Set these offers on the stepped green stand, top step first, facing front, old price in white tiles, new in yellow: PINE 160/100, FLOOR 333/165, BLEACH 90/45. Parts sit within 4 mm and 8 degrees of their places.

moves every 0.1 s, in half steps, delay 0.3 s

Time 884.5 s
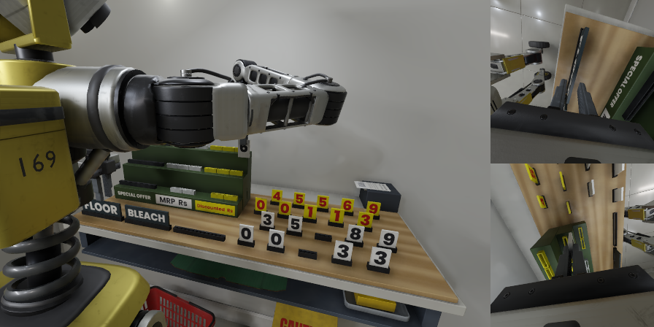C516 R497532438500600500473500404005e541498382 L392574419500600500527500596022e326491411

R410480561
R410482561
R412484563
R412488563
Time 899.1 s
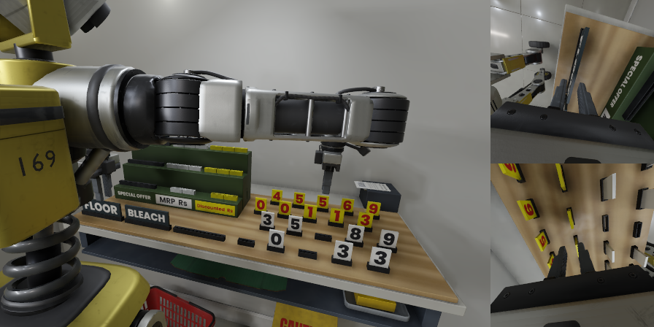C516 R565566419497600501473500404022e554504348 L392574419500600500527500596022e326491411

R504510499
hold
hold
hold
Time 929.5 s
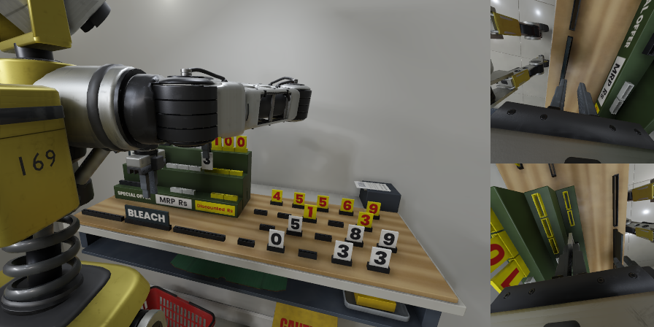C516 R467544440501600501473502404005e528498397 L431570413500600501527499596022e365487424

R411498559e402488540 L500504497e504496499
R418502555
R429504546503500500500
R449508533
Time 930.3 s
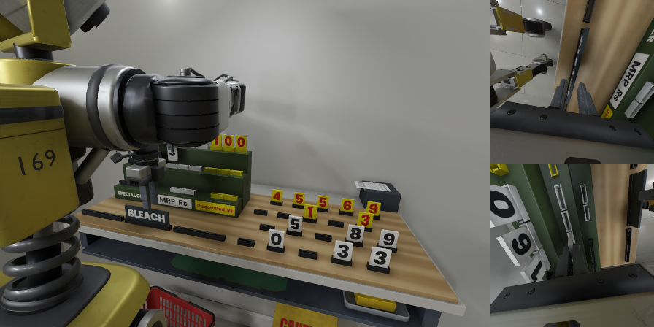C516 R434544461501600503473503404005e489496414 L433574407500600500527500596022e370489425

hold
hold
hold
hold
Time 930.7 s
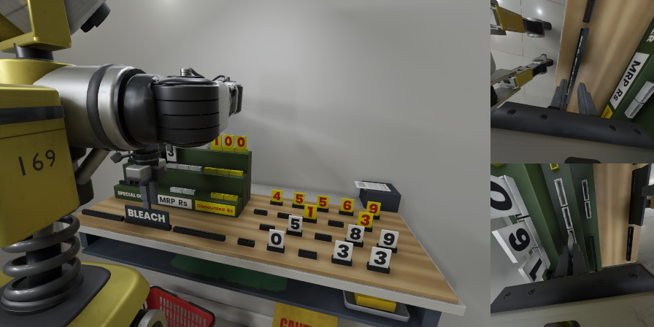C516 R433545462501600504473504404005e487496414 L433574407500600500527500596022e370489425

R501506502
R501514502
R501520502
R500522500
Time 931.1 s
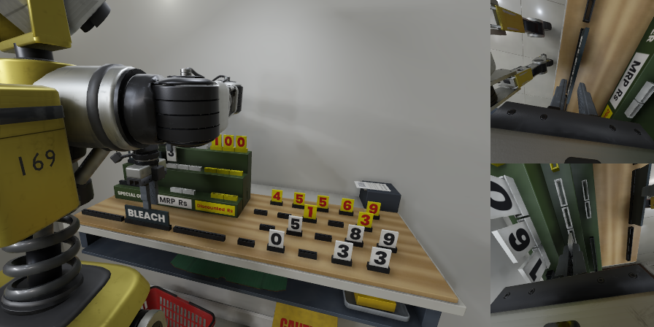C516 R433545462501600504473504404005e487497414 L433574408500600500527500596022e370489425

R500522500
R500518500
R500510500
hold
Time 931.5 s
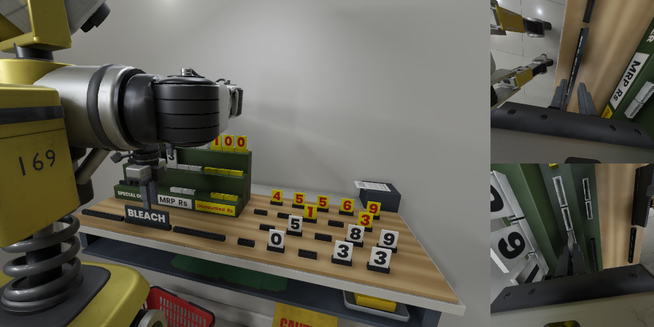C516 R433549462501600503473504404005e488499414 L433574408500600500527500596022e370489425

hold
R500500500500500500517
hold
hold
hold
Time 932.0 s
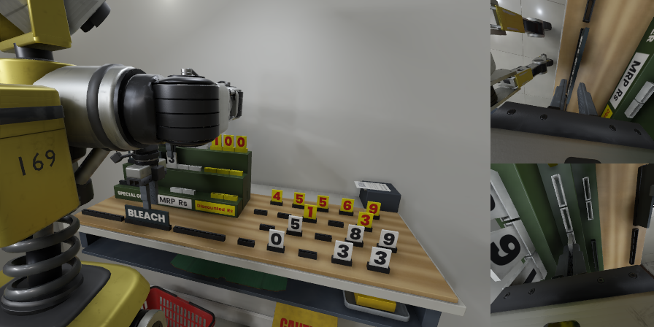C516 R433551462501600504473504404005e488500414 L433574408500600500527500596022e370489425

R500498500
R500486500
R502470499
R516460488
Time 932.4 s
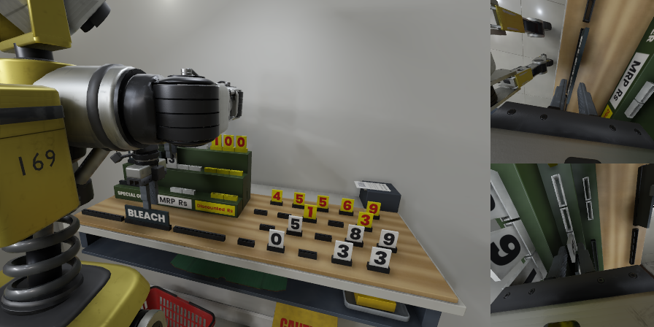C516 R433551462501600504473504404022e488500414 L433574408500600500527500596022e370489425

R536460474
R563474456e582484482
R581488444e598490473
R591500437
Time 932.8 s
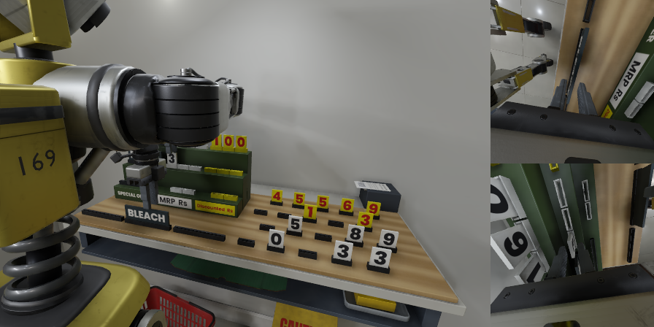C516 R434545461501600504473504404022e489497414 L433574408500600500527500596022e370489425

R591508434497500500500
R590510436
R591514434497500500500
R591516434
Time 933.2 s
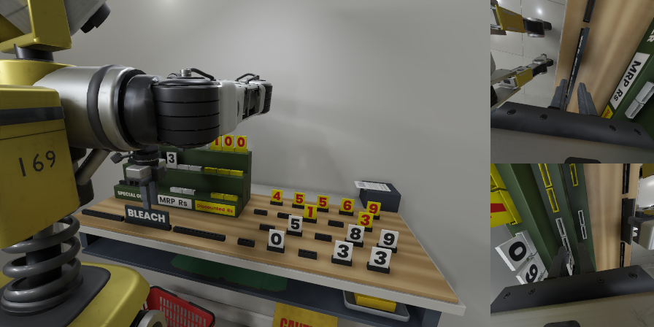C516 R450542450501600504473504404022e509496408 L433574407500600500527500596022e370489425

R590518436497500500500
R590518436e577504418
R590518436
R590520436497500500500
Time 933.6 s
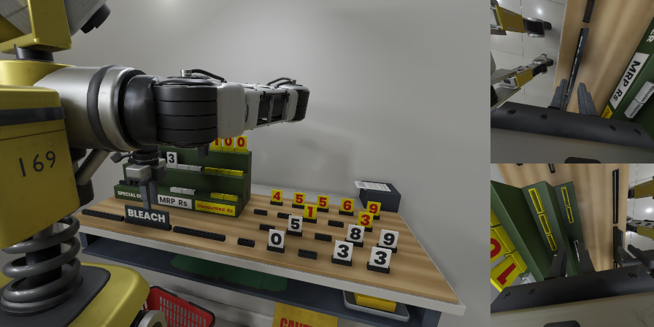C516 R469544437501600504473504404022e529499396 L433574408500600500527500596022e370489425

R590522436
R588520437
R588520437498500501500
R588522437
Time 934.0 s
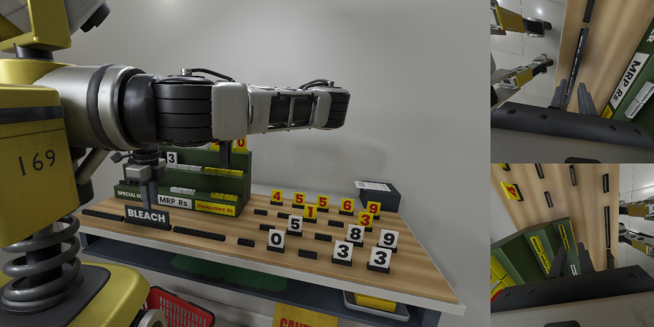C516 R489548423501600503473503404022e545500376 L433574407500600500527500596022e370489425

R590524439
R590524439
R588524437497500500500
R588526437
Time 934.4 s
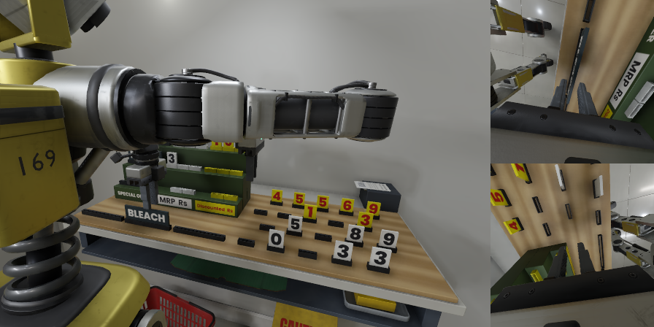C516 R508553409500600502473502404022e553502352 L433574407500600500527500596022e370489425

R588526440
R587528438e479494415
R587530438e476496423
R587532438e475492437
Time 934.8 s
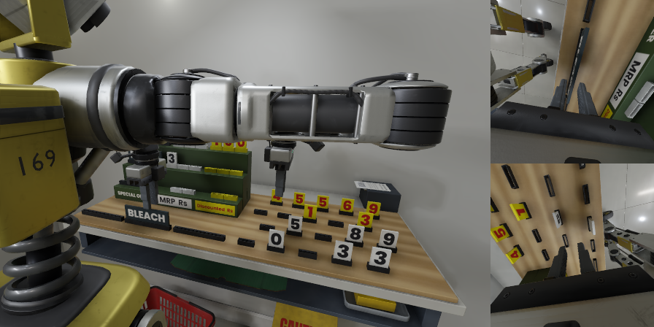C516 R527558396500600501473501404022e553500328 L433574407500600500527500596022e370489425

R585534440e477492449
R576536448497500500500
R564536455
R542532469
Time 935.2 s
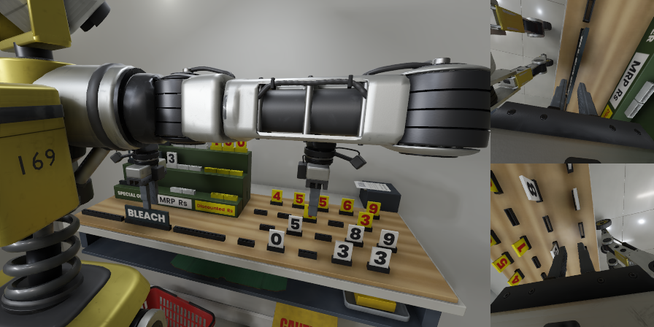C516 R546565382500600501473501404022e548498311 L433574407500600500527500596022e370489425

R521526485
R509514495
hold
hold
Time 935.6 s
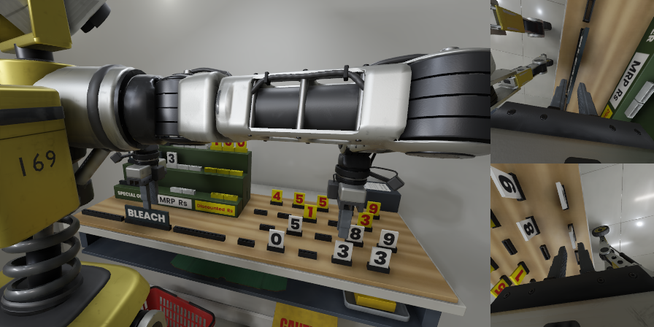C516 R560572373499600500473500404022e545497305 L433574407500600500527500596022e370489425

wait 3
R498500501
hold
R498500501
hold
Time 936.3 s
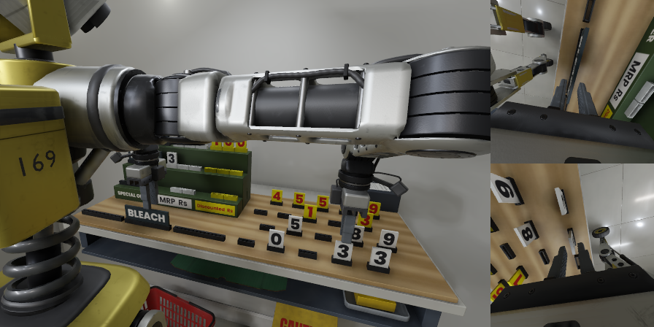C516 R561574372500600500473500404022e545497305 L433574408500600500527500596022e370489425

hold
R500516500
R500532500
R502534499
R500524500
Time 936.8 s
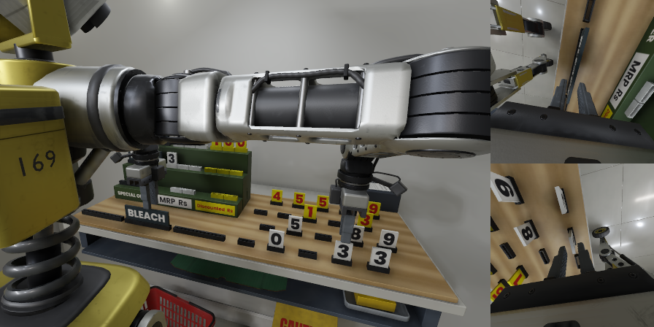C516 R561574372500600500473500404022e545497305 L433574407500600500527500596022e370489425

R500512500
R500504500
hold
R500500500500500500478
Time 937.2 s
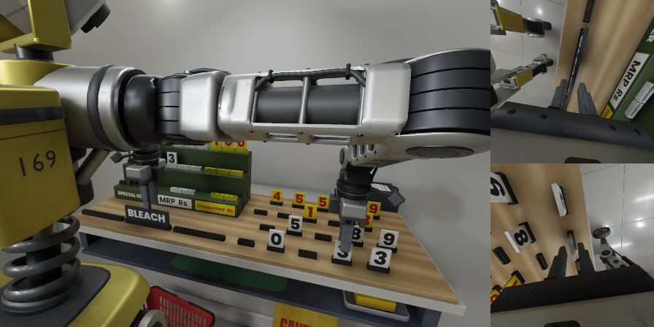C516 R561580372500600500473500404022e547497308 L433574408500600500527500596022e370489425

hold
hold
hold
R500498500
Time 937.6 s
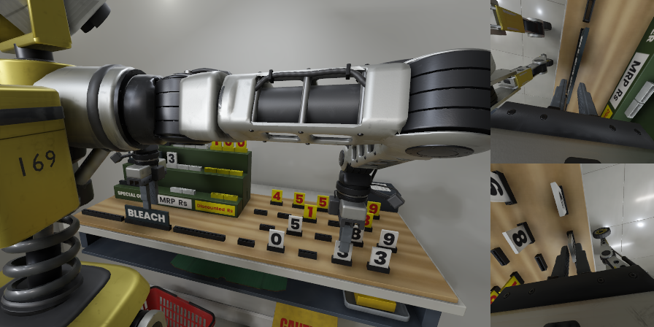C516 R561581372500600500473500404005e547497308 L433574408500600500527500596022e370489425

R500486500
R498468501e494504487
R492442507
R482422513
R464418526500500500500
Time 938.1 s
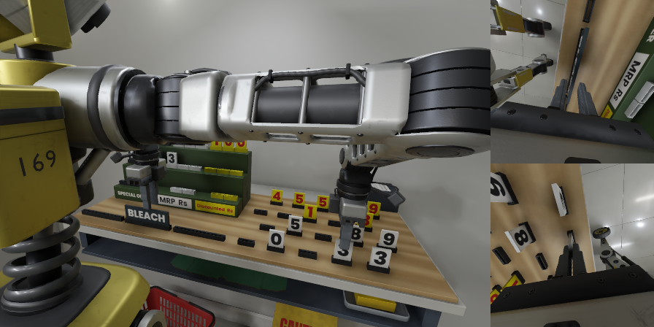C516 R561579372500600500473500404005e546497307 L433574408500600500527500596022e370489425

R447424540
R435436551
R426448556500500500500
R422458557
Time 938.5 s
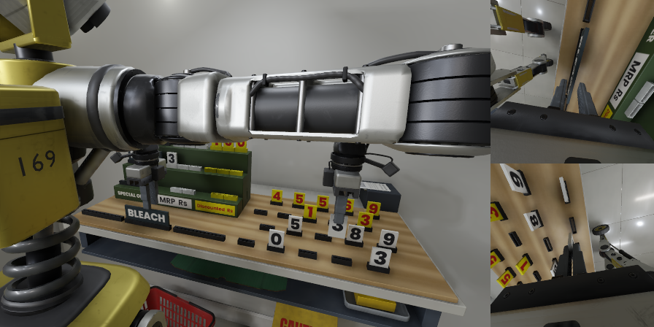C516 R555563376500600500473500404005e545497305 L433574407500600500527500596022e370489425

R419464559503500500500
R419470562
R417472563
R416476562
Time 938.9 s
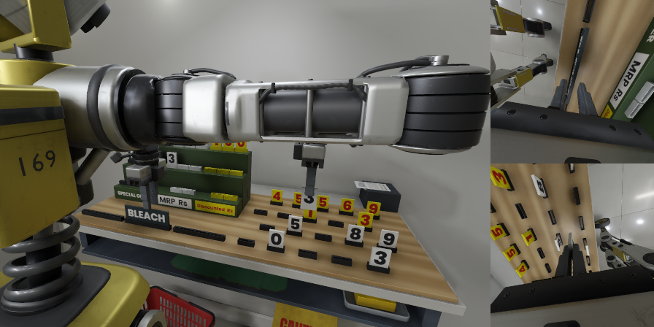C516 R539552388501600500473500404005e550497315 L433574407500600500527500596022e370489425

R416480562
R416482565e500506613
R416482565e487498614 Le500498500
R416486565502500499500
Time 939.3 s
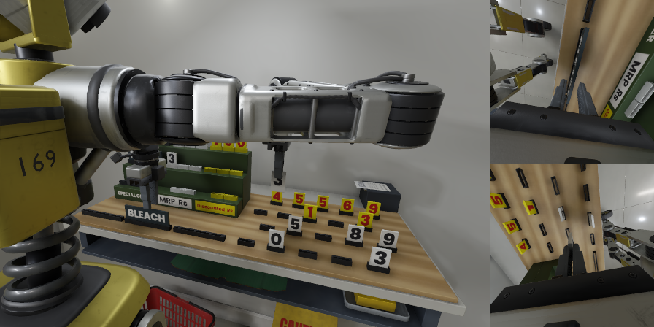C516 R521546401501600501473501404005e554500334 L433574408500600500527500596022e370489425

R416486565 L500500500
R414488563
R414490563
R414492563503500500500
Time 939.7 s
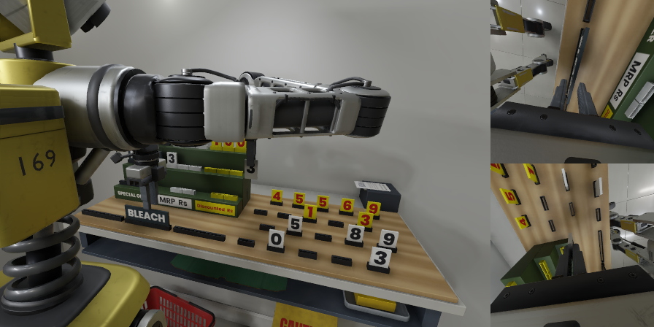C516 R503543415501600501473502404005e552500359 L433574407500600500527500596022e370489425

R414492563
R414494563e436492579
R414496563e431490573
R414498566503500500500e426492567
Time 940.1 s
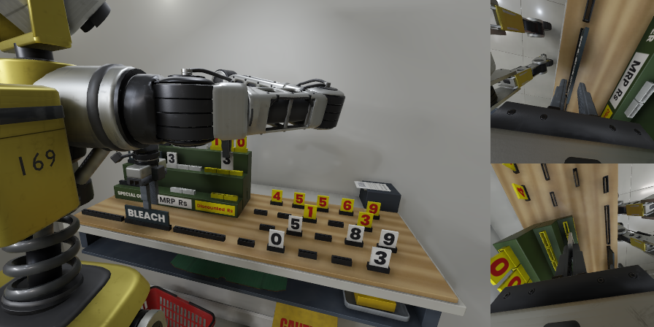C516 R484540429501600502473502404005e541500382 L433574408500600500527500596022e370489425

R414500566e420494561
R414502563e417492553
R416506562
R425510557
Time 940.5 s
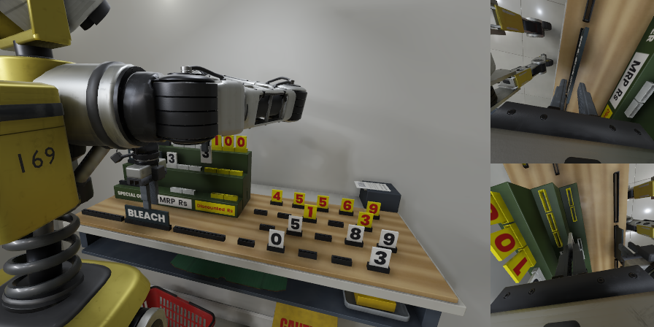C516 R466540443501600503473503404005e525498399 L433574408500600500527500596022e370488425

R437516549
R459520532
R479520515503500500500
R492512507
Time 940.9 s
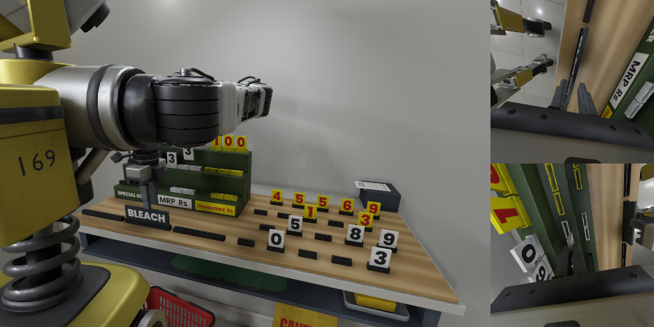C516 R449541456501600503473503404005e506497410 L433574408500600500527500596022e370489425

hold
hold
hold
hold
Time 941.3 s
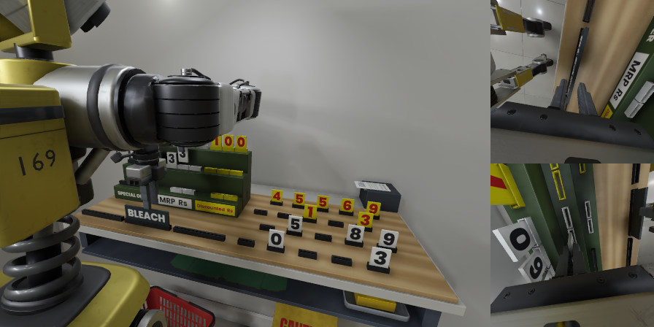C516 R444544459501600504473504404005e499499412 L433574408500600500527500596022e370489425

hold
R502500499
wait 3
R500508500
R500516500
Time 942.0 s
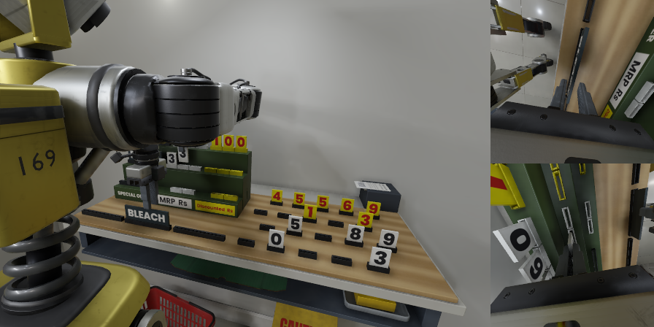C516 R444544459501600504473504404005e500499412 L433574408500600500527500596022e370489425

R500520500
R500522500
R500522500
R500518500
R500512500
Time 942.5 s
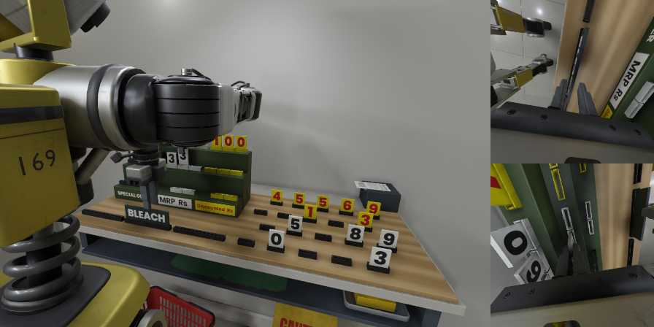C516 R444547459501600504473504404005e500500412 L433574408500600500527500596022e370489425

hold
R500500500
hold
R500500500500500500517
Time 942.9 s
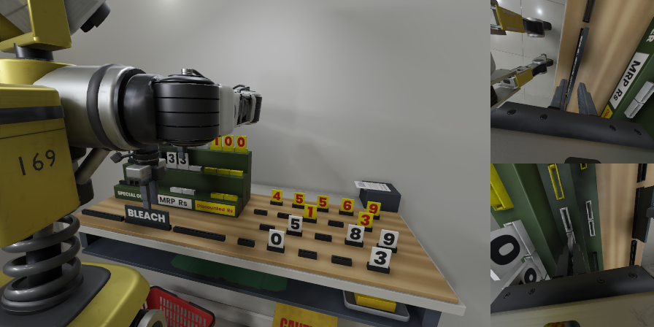C516 R444551459501600504473504404005e500502412 L433574408500600500527500596022e370489425

hold
hold
hold
R500498500
R500486500
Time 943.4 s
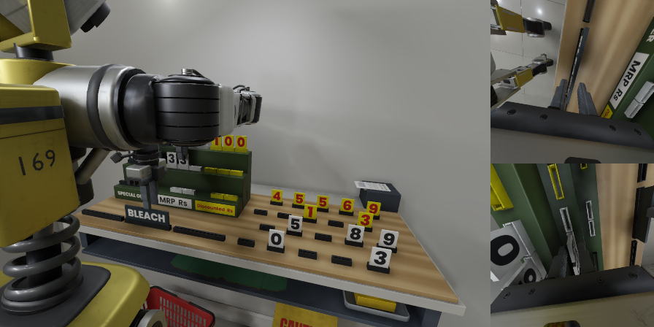C516 R444551459501600504473504404022e500502412 L433574408500600500527500596022e370489425

R502470499
R515460490
R534460478
R560472459498500501500e564484476
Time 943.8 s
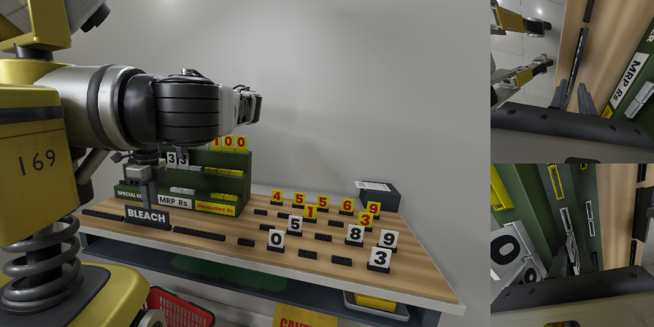C516 R444550459501600504473504404022e500502412 L433574408500600500527500596022e370489425

R579488445
R590498439
R590504439
R590510439
